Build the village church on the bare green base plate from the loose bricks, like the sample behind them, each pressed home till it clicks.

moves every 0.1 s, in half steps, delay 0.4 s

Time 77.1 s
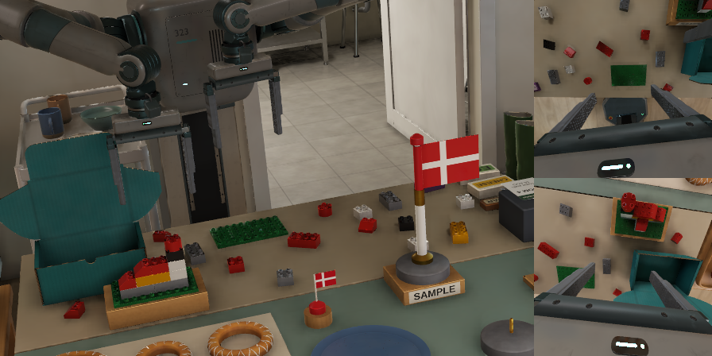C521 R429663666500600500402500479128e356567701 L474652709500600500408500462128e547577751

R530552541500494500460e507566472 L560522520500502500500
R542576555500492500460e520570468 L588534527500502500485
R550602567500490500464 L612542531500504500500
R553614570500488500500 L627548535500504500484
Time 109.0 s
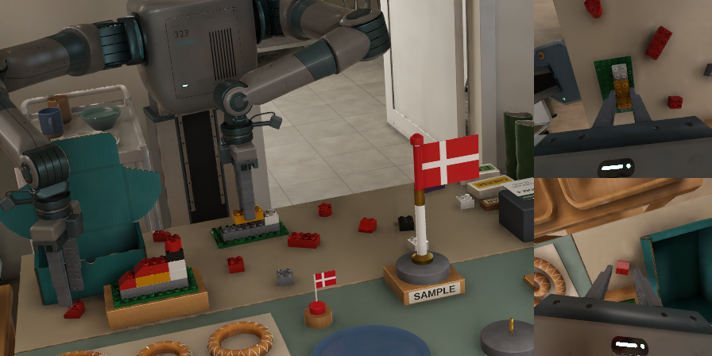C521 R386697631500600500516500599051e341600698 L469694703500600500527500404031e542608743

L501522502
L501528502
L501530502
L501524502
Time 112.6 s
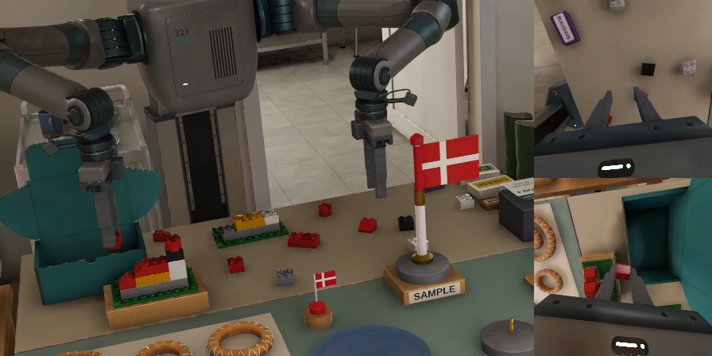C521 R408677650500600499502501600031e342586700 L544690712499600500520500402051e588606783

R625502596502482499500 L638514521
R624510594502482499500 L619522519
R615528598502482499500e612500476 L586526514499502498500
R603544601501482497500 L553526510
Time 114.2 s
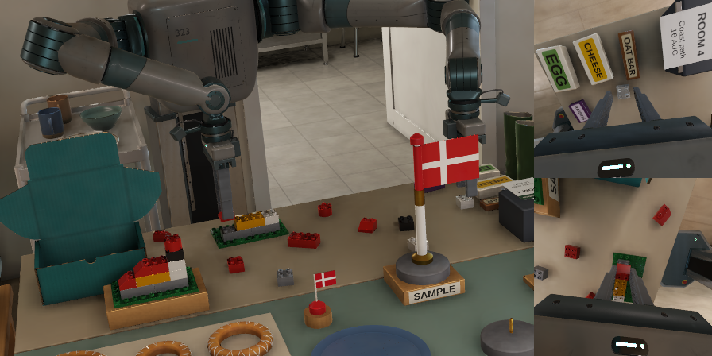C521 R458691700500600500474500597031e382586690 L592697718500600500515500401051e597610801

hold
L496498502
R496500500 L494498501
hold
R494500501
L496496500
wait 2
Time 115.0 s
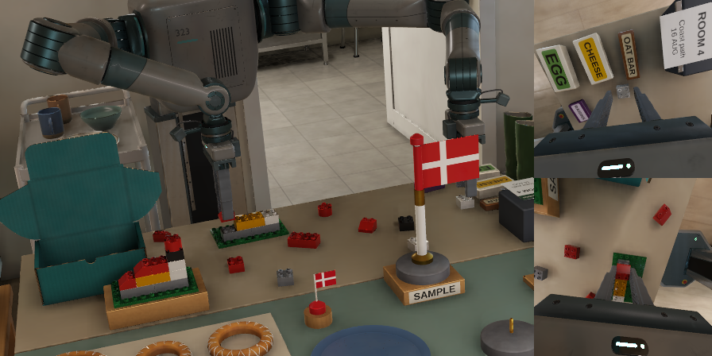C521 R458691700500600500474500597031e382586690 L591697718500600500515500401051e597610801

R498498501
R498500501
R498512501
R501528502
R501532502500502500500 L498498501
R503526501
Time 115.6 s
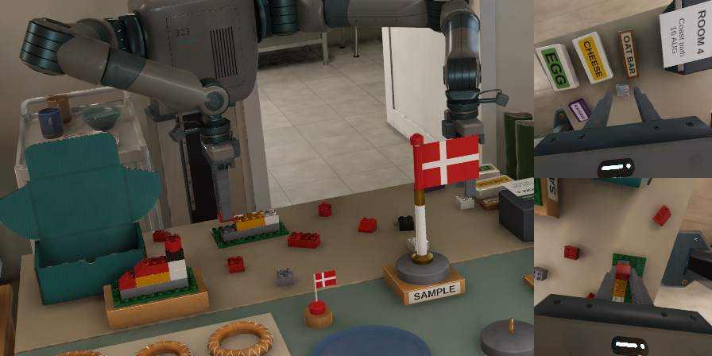C521 R457691700500600500474500597031e382586690 L591697718500600500515500401051e597610801

R501516502
R499512503
R499514503e508508498
R498518501e505510497
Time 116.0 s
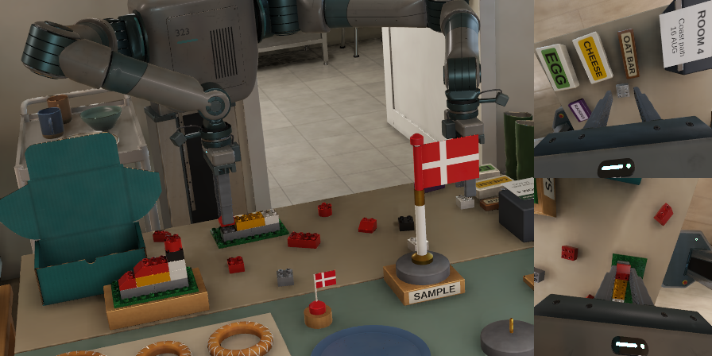C521 R458694700500600500474500597031e383588690 L591697718500600500515500401051e597610801

R498522501e510512498
R498526501
R498524501
hold
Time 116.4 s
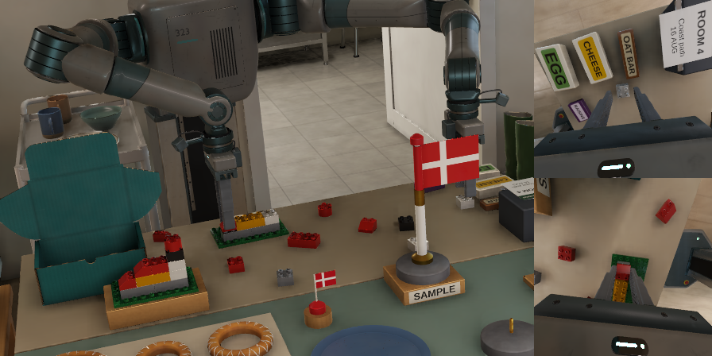C521 R458697700500600500475500597031e383590689 L591697718500600500515500401051e597610801

R498514501
R498504501
R498502501
hold
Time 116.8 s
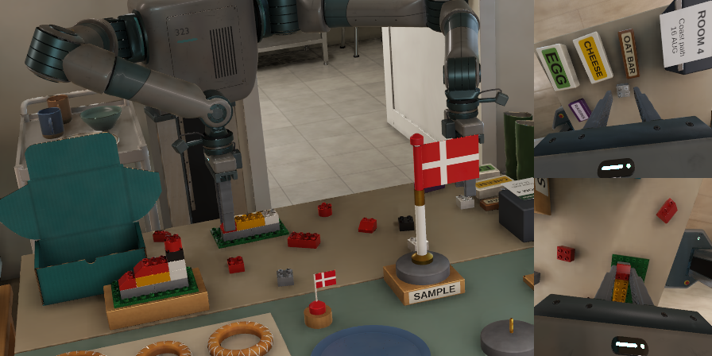C521 R458698700500600500475500597031e384590689 L591697718500600499515499401051e597610801

hold
hold
hold
hold
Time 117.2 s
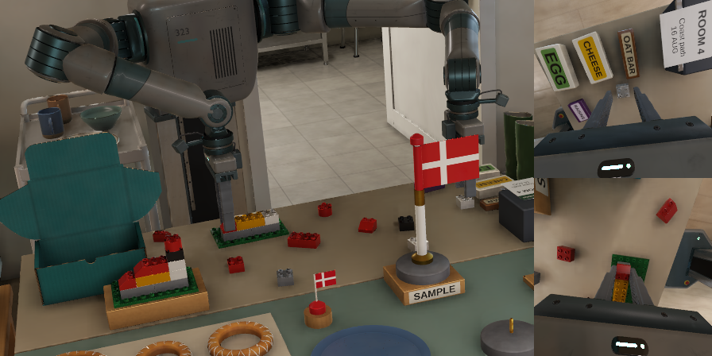C521 R458698700500600500475500597031e384590689 L591697718500600500515500401051e597610801

R498500501500500500520 L496512502
L496528500
R498498501 L496538500
R498492501 L496538502
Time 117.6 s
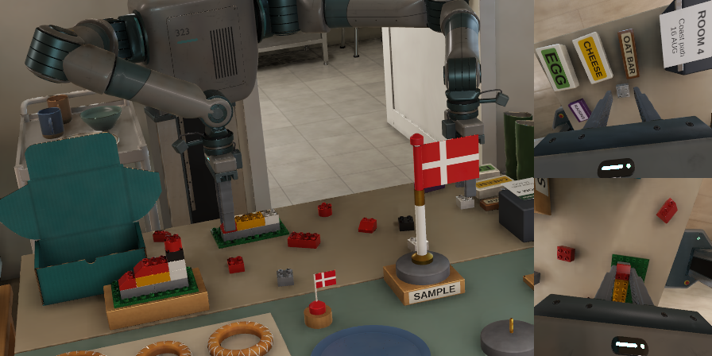C521 R458698700500600500475500597031e384590689 L591697718500600500515500401051e597610801

R496482502 L496526502
R497472499 L496514502500500500460
R499458485 L496506502500500500460
R503450465500502500500 L496502502500500500469
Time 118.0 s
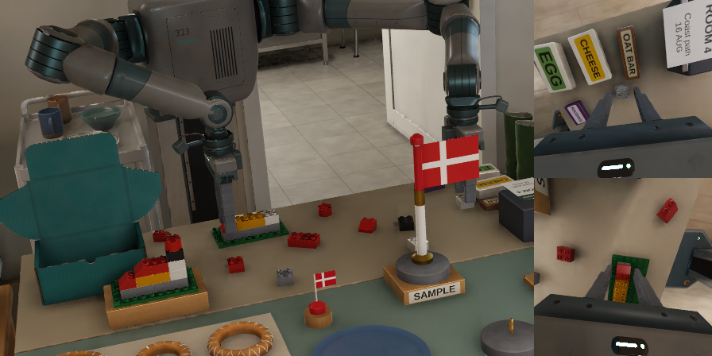C521 R458698700500600500475500597051e384590689 L591701718500600500515500401051e597611800

R510460429500506500500
R515476396500508500500e502504499 L496500502
R519496372500510500500e515522495 L496488502
R519508363500510500500e523532493 L492474502
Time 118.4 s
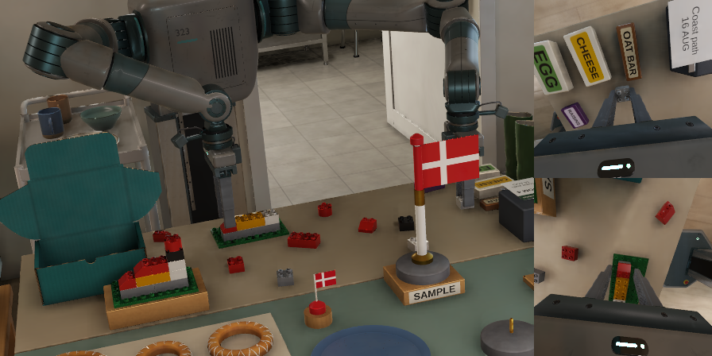C521 R458694699500600500475500597051e383588690 L591704718500600500515500401031e597613800

R519520372499510498500e531542492 L474452501500504500500
R514530389499510498500e534544493 L446434499500510500500
R510534422e527532496 L417422497500520500500e494460483
R505534454e524534495 L394420497500532500500e488458475
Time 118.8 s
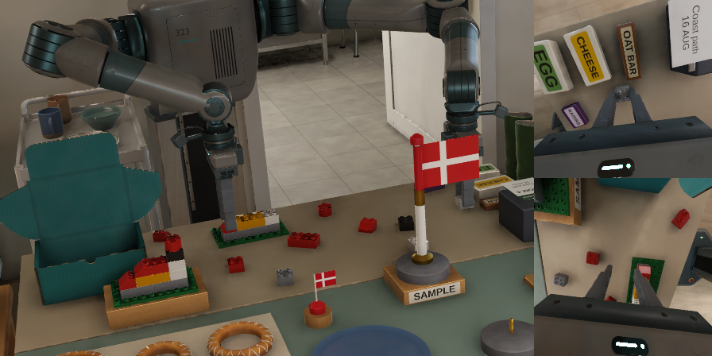C521 R461690683499600500479500598051e383587690 L590703718500600500515500401031e597613800

R500522478 L378426496502542499500
L369438495502548499500
R499504498 L364452494503550501500
L361464491501550502500
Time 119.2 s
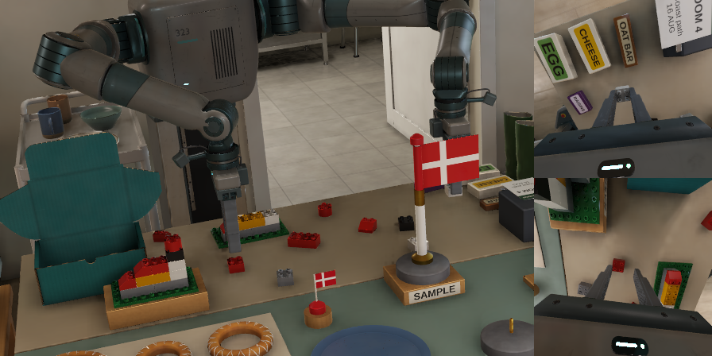C521 R463694666500600501484499599051e387593689 L582694717500600499509499400031e597609800

L359478492501550502500e467488434
L356486491500550500500e459488427
L356492491500552500500
L354494492500552500500
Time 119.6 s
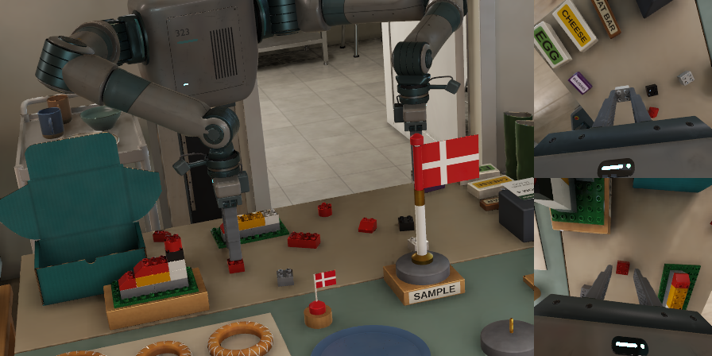C521 R463697664500600500484500599051e388595688 L565685716501600500487500401031e595603795

R498496501 L357492493501552502500
L355492493501550502500
L358494494501550502500
L355494493500550500500e429494416
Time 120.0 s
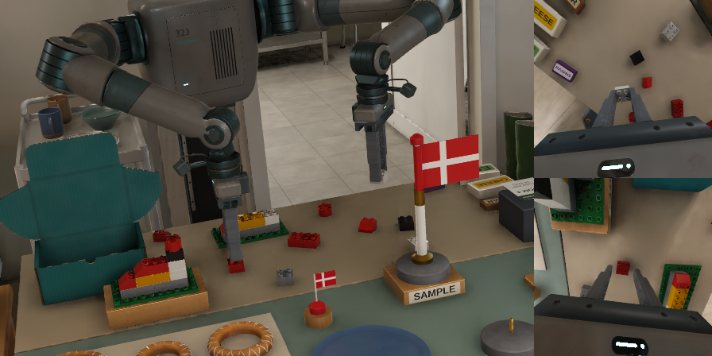C521 R463697664500600500484500599051e388596688 L543683715501600500460500408031e589601785

L357494493498552501500
L355494493498552501500
L356496495500552500500
L357496497500550500500
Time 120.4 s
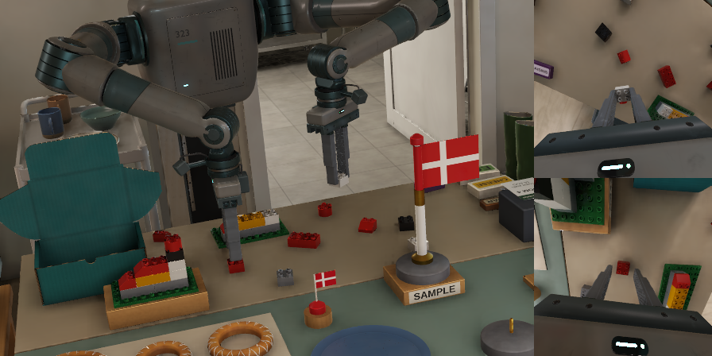C521 R463697664500600500484500599051e388596688 L518682713500600500434500425031e580601772

L357502497501550502500
L359510496501548502500
L375528497499540503500e407522440
L395544499498530501500
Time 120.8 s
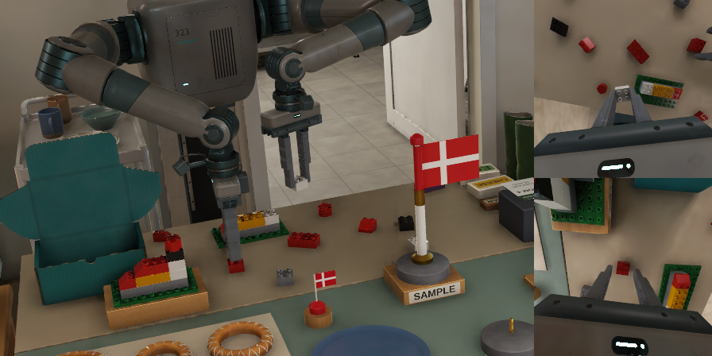C521 R463697664500600500484500599051e388595688 L495681712501600500415500447031e567600759

L431548499
L461542501
L483528501
L496518502
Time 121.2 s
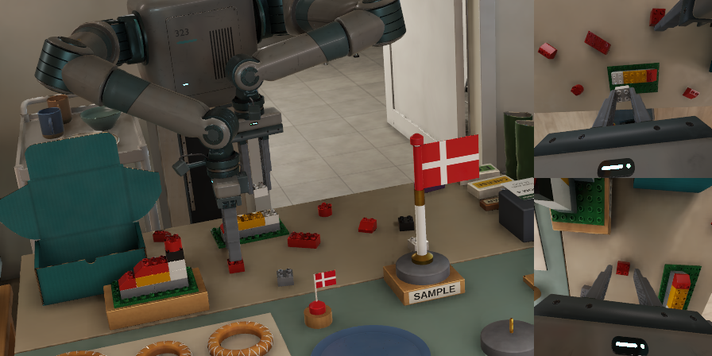C521 R463697664500600500484500599051e388595688 L474684711500600500405500469031e551601748

hold
hold
hold
hold
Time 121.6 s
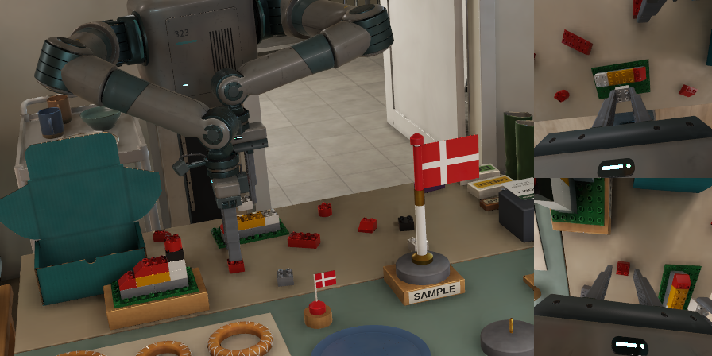C521 R463697664500600500484500599051e388596688 L467690711500600500403500474031e544605744

hold
L502498504
R504498503 L504498505
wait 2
R502498504
hold
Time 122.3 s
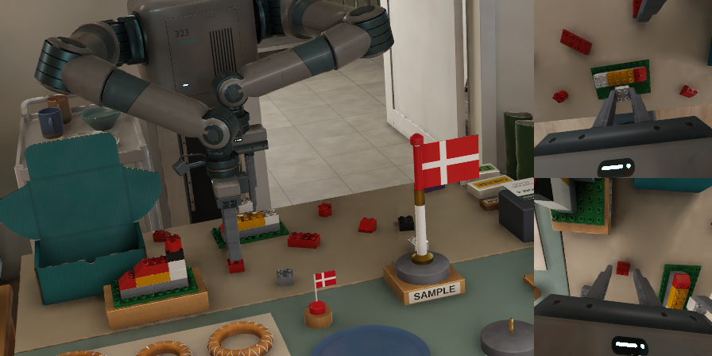C521 R463697664500600500484500599051e388596688 L467691711500600500403500474031e544606743

hold
L498516501
L498532501
L498548501
L498550501
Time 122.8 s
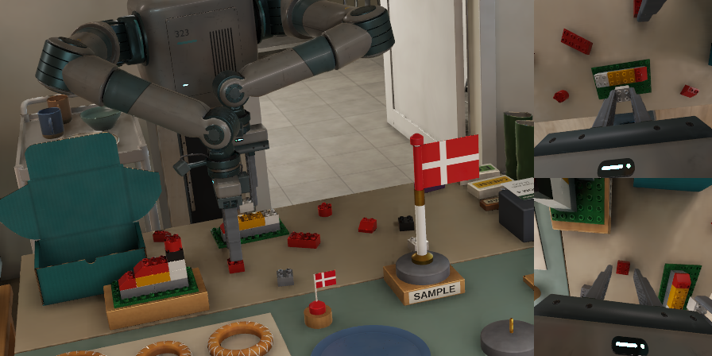C521 R463697664500600500484500599051e389596688 L468691711500600500403500474031e544606744

L500540500
L502528499
L502516499
L500512500
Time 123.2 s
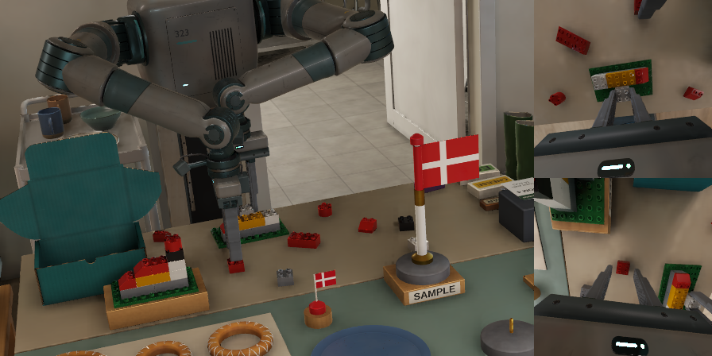C521 R463697664500600500484500599051e389596688 L467695711500600500403500474031e544609743

L501514502
L499518503
L502522504
R501498502 L502528504
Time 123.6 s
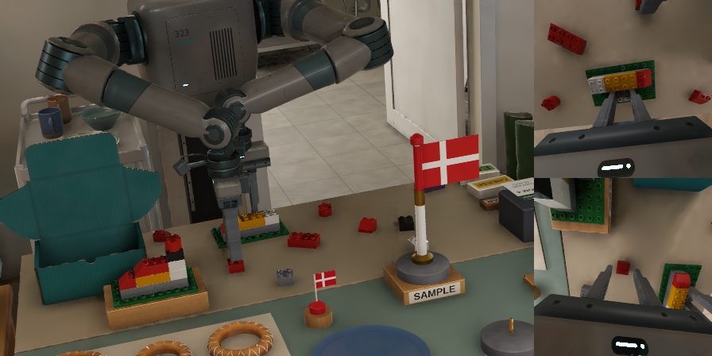C521 R463697664500600500484500599051e389596688 L467701711500600500403500474031e543613743

hold
hold
L500514504
L500504504
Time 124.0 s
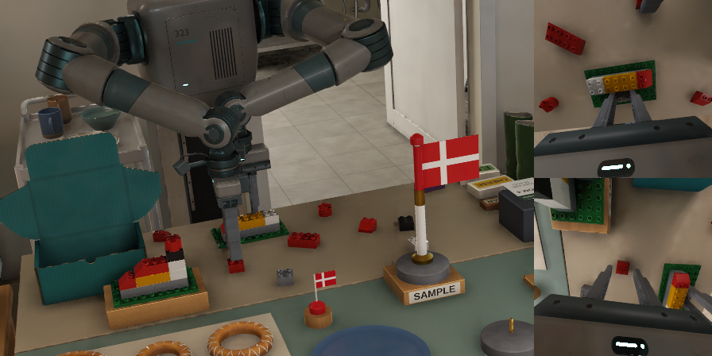C521 R463697664500600500484500599051e389596688 L467702710500600499403500474031e543614743

L500502504
hold
hold
hold
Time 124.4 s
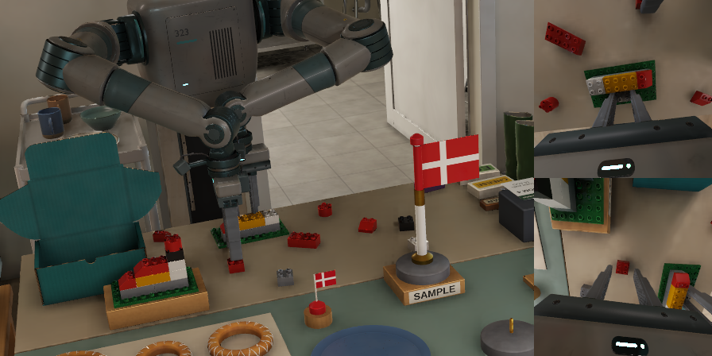C521 R463697664500600500484500599051e389596688 L467702710500600500403500474031e543614743

hold
hold
L500500504500500500520
hold
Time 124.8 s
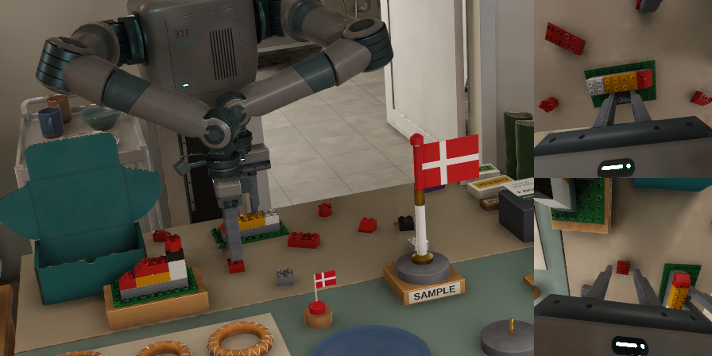C521 R463697664500600500484500599051e389596688 L467702710500600500403500474031e543614743

L501498502
L501494502
L501482502
R499500503 L501468502
R499514503 L504446500
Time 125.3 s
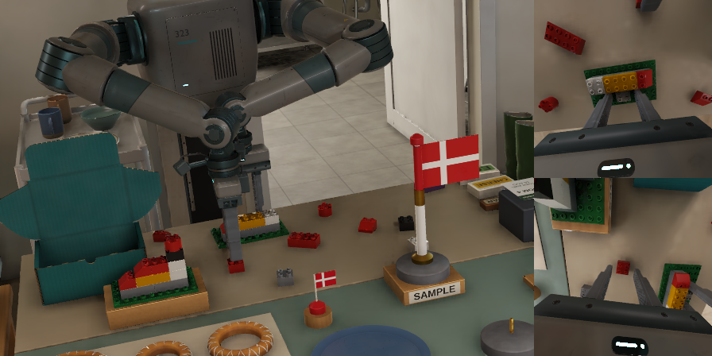C521 R463697664500600500484500599051e389596688 L467702711500600500403500474051e543614743

R499528503 L512430497500496500500
R499538503 L541432485500486500500
R501538502500502500500 L574446469500472500500
R501528502 L605466455500454500500
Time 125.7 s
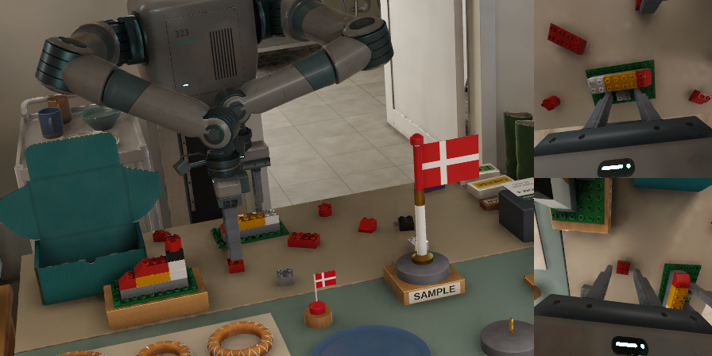C521 R463697664500600500484500599051e388596688 L467700711500600500403500474051e543613743

R503516501498502501460 L622484449500440500500e565492538
R503506501498500501460 L629496445500430500500e560496538
R502500504500500500467 L629500445500428500500
L631504445500426500500
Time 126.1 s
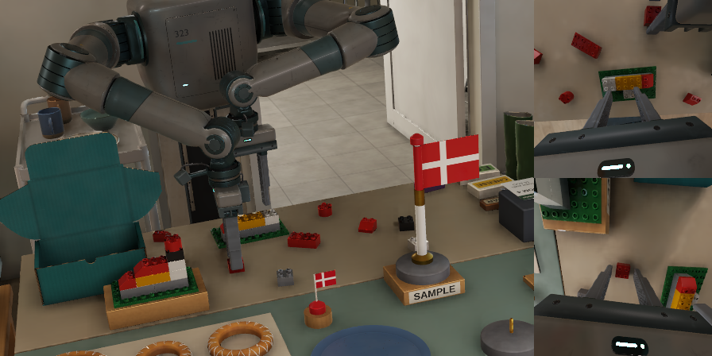C521 R463703664500600500484500599051e389599688 L474690707500600499406500466051e547607745

R499498503500500500500 L631502445500426500500
R499488503 L631504445500424500500
R499474503 L631504445500424500500
R501446511500498500500 L631504445499426498500
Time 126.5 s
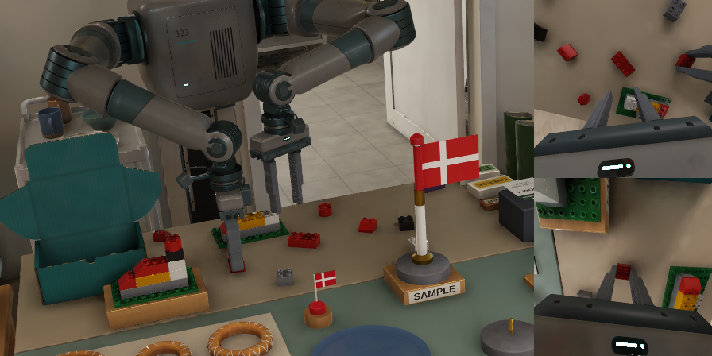C521 R464704664500600500485500599031e390600688 L494689699500600500425500434051e557605751

R505422524500496500500 L628502444497426499500
R512418554500494500500e499444507 L629502445497426499500
R518426584500492500500 L631504445497426499500
R525448610501492502500 L631506445499426498500
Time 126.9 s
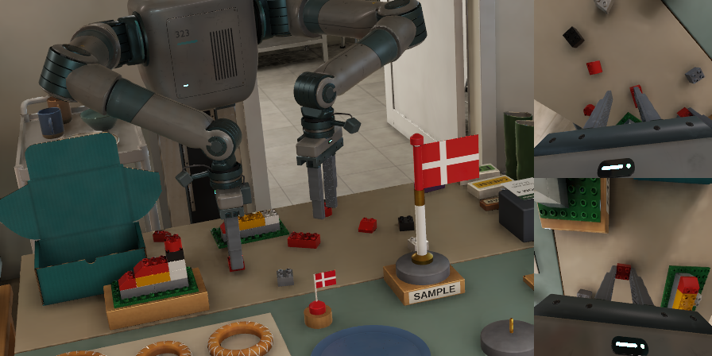C521 R463702664500600500485500599031e389599688 L514690689499600501457500410051e564607756

R528466624501492502500 L628508444499426498500
R530482629501490502500 L619514448499436498500
R528490629502490499500 L607522454499450498500
R527498618502492499500e543486506 L579528467499468498500
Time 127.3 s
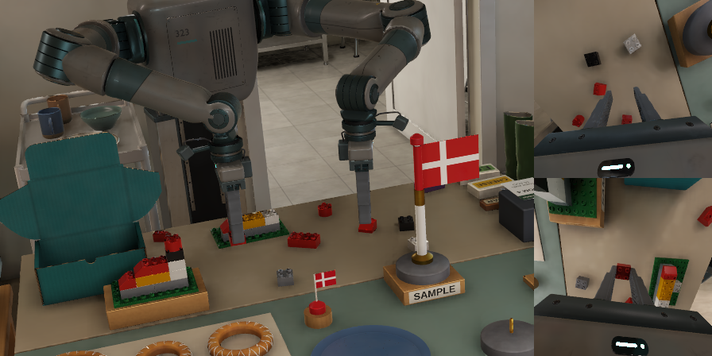C521 R466690672500600499481501598031e388591689 L534691680499600500497500400051e566608758

R522504602502494499500 L550528479
R515512575 L524518491
R510518549
R503516525
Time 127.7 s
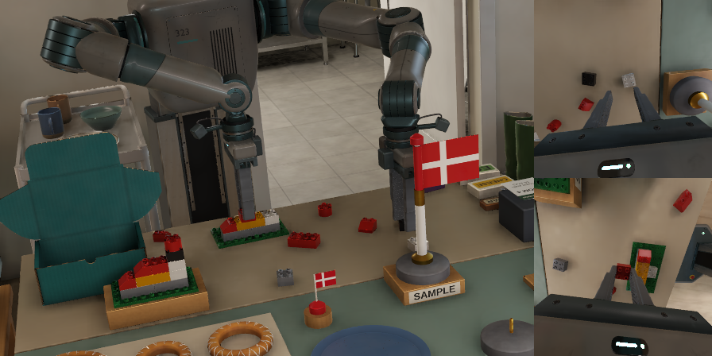C521 R471687692500600499476501597031e392586690 L553694671499600501530501405051e563611756

R502512513 L498500501
L498500501499498498500
hold
hold
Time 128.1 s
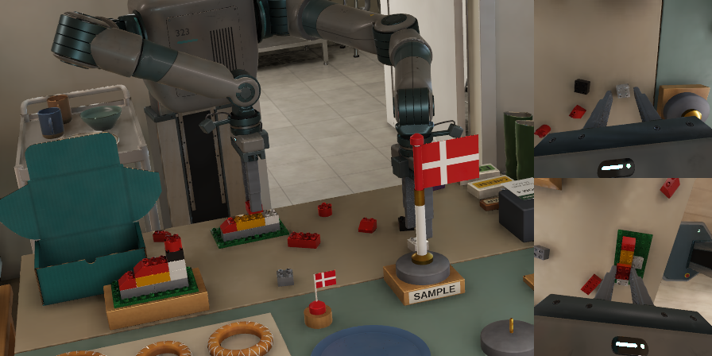C521 R473689703500600500474500597031e398584691 L558697669499600500535501406051e561615754

hold
L497496504
hold
hold
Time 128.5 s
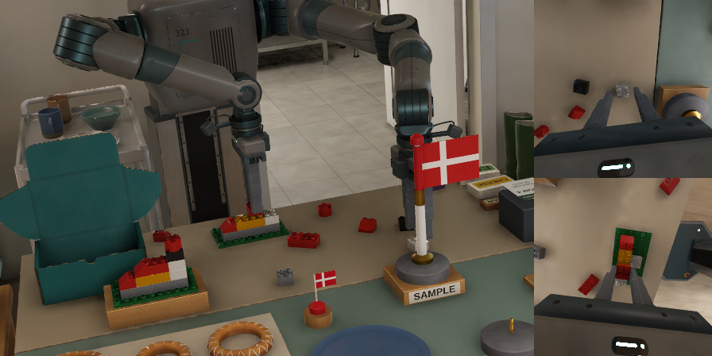C521 R474691704500600500474500597031e399585691 L558697669500600500535500406051e560615754

R498498501
hold
R497498499 L496498502
R496498500
L496496502
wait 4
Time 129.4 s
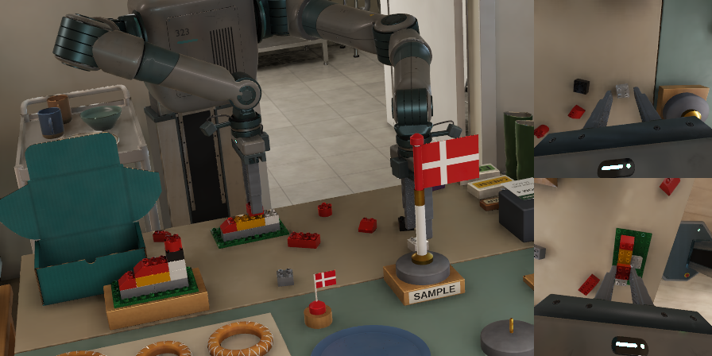C521 R473691704500600500474500597031e398585691 L558697669500600500535500406051e560614754

R501500502
R502500504
R502502504
R502504504
R499506503
R499508503
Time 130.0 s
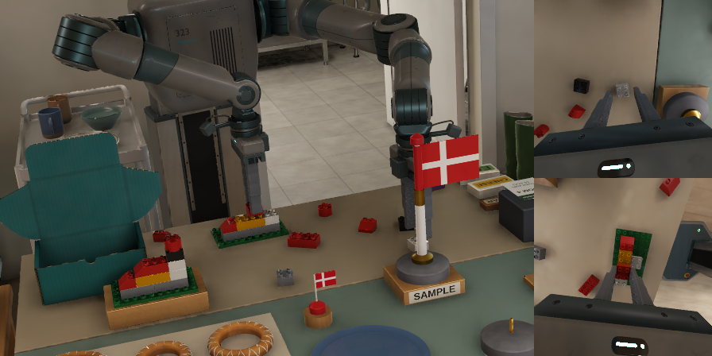C521 R473691704500600500474500597031e398585691 L558697669500600500535500406051e560614753

R498512501
R498518501 L497498504
R498524501
R498528501
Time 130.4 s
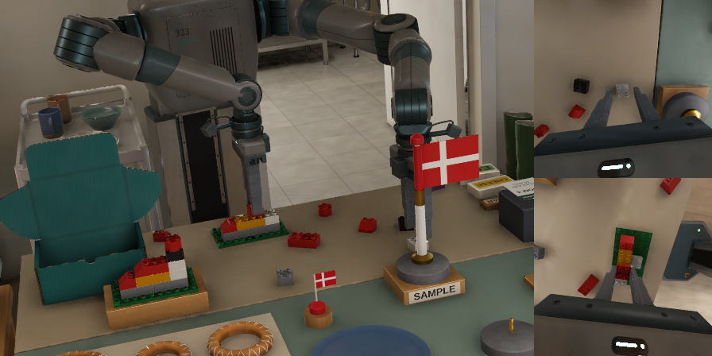C521 R474691704500600500474500597031e399586691 L558697669500600500535500406051e560614753

R498524501
hold
R498514501
R498504501
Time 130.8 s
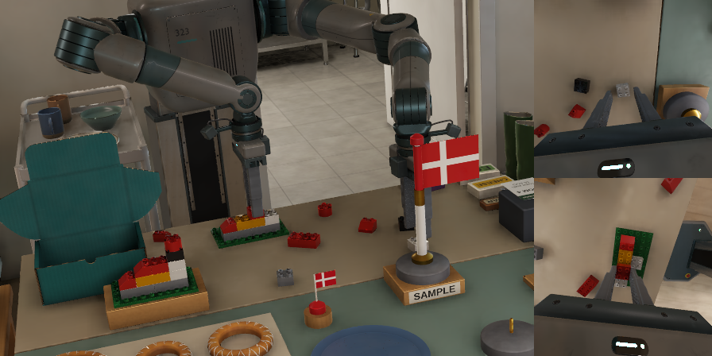C521 R474693704500600500474500597031e399587690 L557697669500600500535500406051e560614753

R498502501
hold
hold
R497502504 L499496503
